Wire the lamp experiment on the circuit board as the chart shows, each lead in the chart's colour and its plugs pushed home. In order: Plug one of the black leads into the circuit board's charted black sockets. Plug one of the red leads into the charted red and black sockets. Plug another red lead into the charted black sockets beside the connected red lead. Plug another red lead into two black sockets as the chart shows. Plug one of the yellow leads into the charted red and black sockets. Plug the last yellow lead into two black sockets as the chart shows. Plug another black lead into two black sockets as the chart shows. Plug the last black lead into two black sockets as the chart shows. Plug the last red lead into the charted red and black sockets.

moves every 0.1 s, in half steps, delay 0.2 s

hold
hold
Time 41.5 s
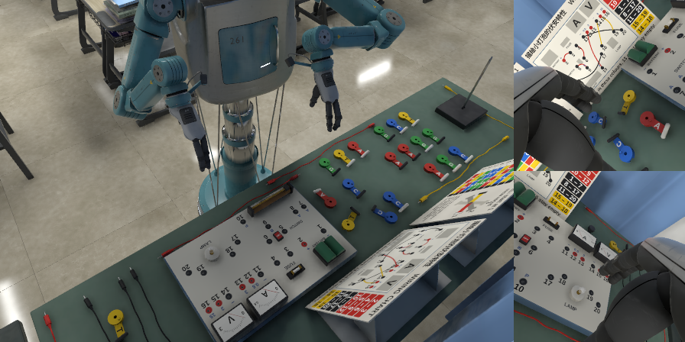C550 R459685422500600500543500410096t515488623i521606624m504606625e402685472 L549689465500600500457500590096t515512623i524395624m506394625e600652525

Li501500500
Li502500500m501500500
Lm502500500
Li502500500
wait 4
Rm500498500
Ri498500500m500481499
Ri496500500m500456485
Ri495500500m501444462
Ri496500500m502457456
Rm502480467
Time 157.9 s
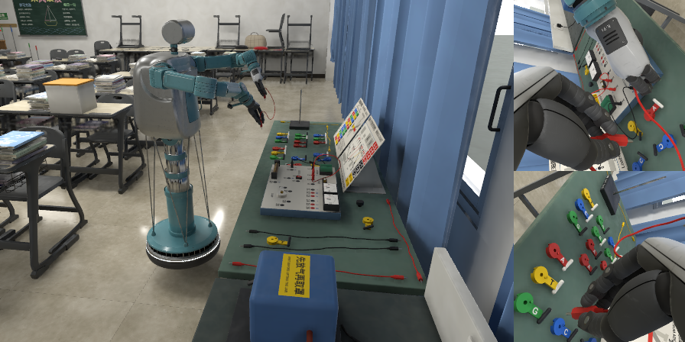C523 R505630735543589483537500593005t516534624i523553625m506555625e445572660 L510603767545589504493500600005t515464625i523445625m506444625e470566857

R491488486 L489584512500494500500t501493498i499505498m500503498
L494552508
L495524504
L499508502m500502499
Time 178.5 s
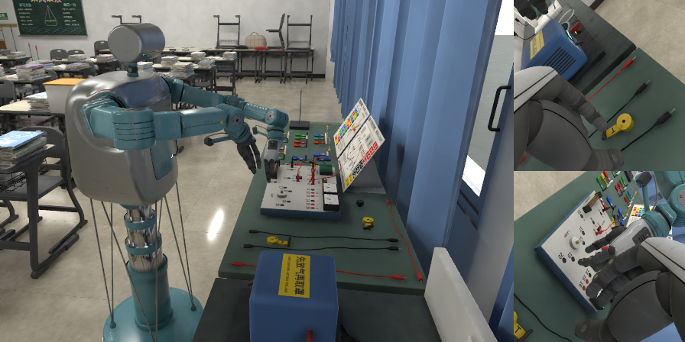C523 R497612524533594493521500598026t515526624i524568625m507567626e429559458 L511638564500600500513500599014t515474624i515433626m506457574e475590647

B487439500
B488443500
B489446500
B490450500
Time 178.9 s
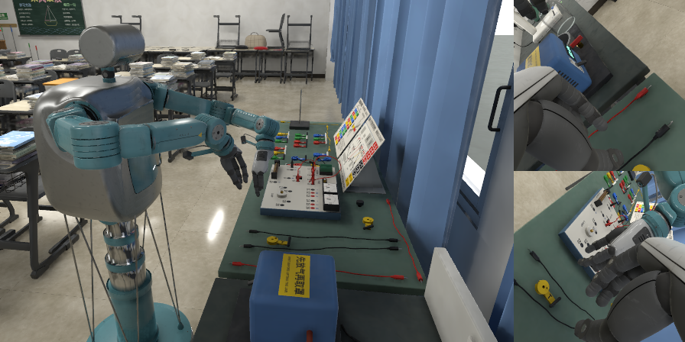C523 R487612496533594493522500598026t515526624i524568625m507567626e419559430 L501638536500600500513500599014t515474624i515433626m506457574e465590619

B491455499
B491459499
B492464500
B494470500
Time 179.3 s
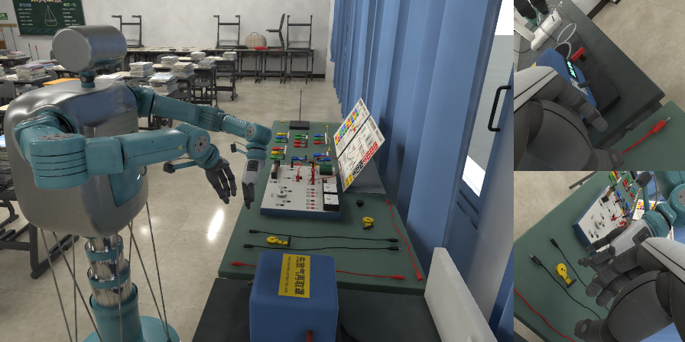C523 R480612475533594493522500598026t515526624i524568625m507567626e411559408 L493638515500600500513500599014t515474624i515433626m506457574e457590597

B495476500
B496481500
B498487500
B499494500
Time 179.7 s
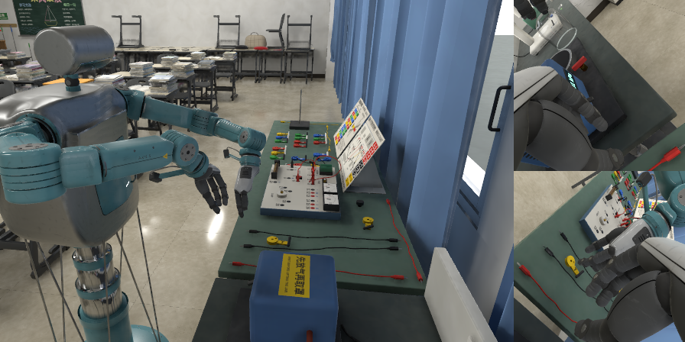C523 R475612463533594493522500598026t515526624i524568625m507567626e406559394 L489638503500600500513500599014t515474624i515433626m506457574e452590583

hold
hold
hold
hold
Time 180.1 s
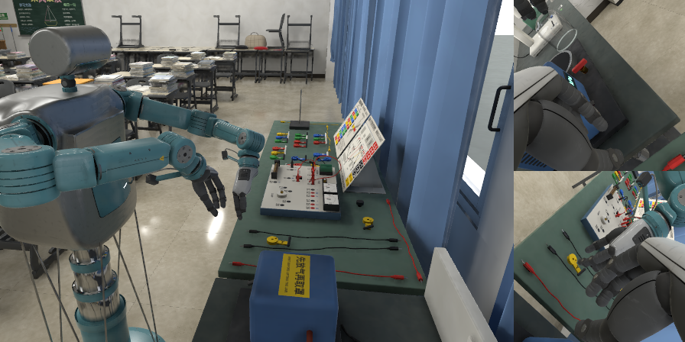C523 R474612461533594493522500598026t515526624i524568625m507567626e405559391 L488638501500600500513500599014t515474624i515433626m506457574e451590580

hold
hold
hold
L498516499t500499500i500503499
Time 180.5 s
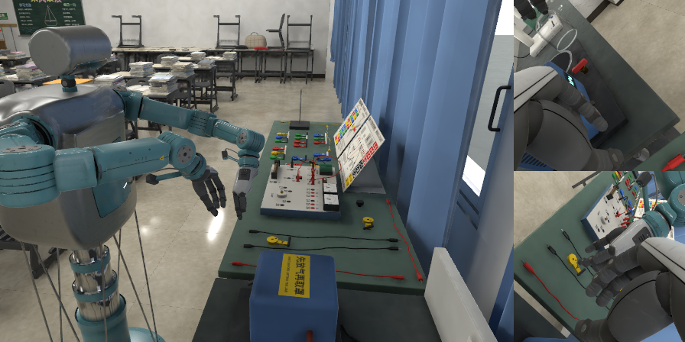C523 R474612461533594493522500598026t515526624i524568625m507567626e405559391 L488638501500600500513500599014t515474624i515433626m506457574e451590580

L496536498t501495499i501507498m500500499
L496568500t500498501i500503500m500499500
L493594501500502500500t500497500i500503500
L491610500t501492498i501507498m500500498
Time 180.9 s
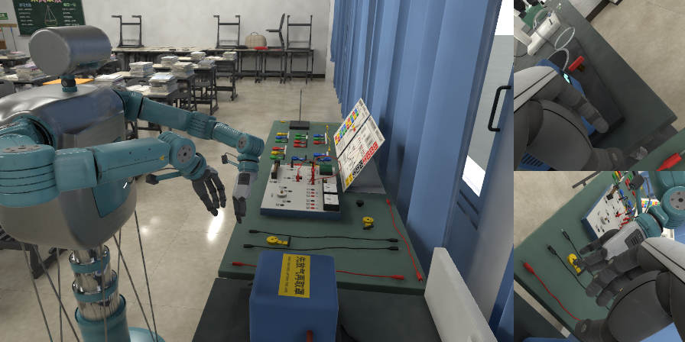C523 R474612461533594493522500598026t515526624i524568625m507567626e405559391 L488643500500600500513500599010t515471624i516437625m506457574e450592580

L492614498t500499500i500499500m500500501
L495602497m500500501
L496584498499500497500t499504501m500500501
L497558501e491516479
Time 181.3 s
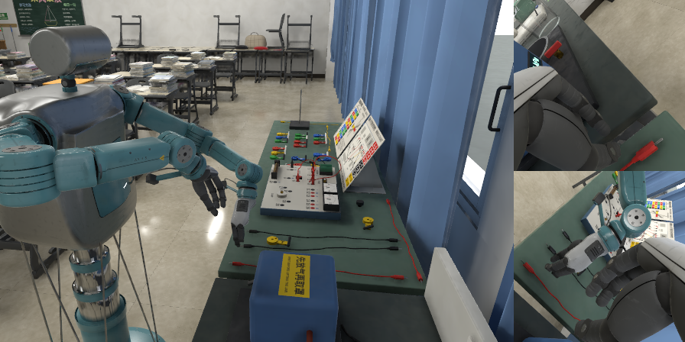C523 R474612461533594493522500598026t515526624i524568625m507567626e405559391 L486667500499600500514500599004t516467623i516440624m506456574e446603575

L499534502e496506486
L502514501e498504492
Le499504497
hold
